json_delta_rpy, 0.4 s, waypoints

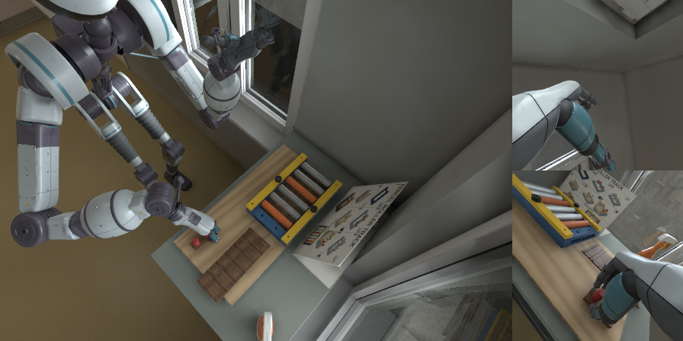R 682 -191 851, 0 0 -100, 97 23 0, 36, tips 21 30 153, 29 86 155, 5 86 155. L 585 126 1449, 18 -66 73, -78 -55 -30, 119, tips 21 14 152, 30 -130 154, 6 -130 154. Base. Camera 1028 -362 1937, -29 39 -87, 78 62 2

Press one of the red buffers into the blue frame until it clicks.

{"right": {"position": {"x": 0.0, "y": 0.0, "z": 0.1}, "grip": 0.17, "thumb": {"thumb_x": 0.2, "thumb_y": 7.6, "thumb_z": 0.0}, "index": {"index_x": 0.0, "index_y": -8.7, "index_z": 0.0}, "middle": {"middle_x": 0.7, "middle_y": -10.2, "middle_z": 0.0}}, "left": {"thumb": {"thumb_x": -0.1, "thumb_y": 0.0, "thumb_z": 0.0}, "index": {"index_x": 0.0, "index_y": 0.1, "index_z": 0.0}, "middle": {"middle_x": 0.0, "middle_y": 0.1, "middle_z": 0.0}}}
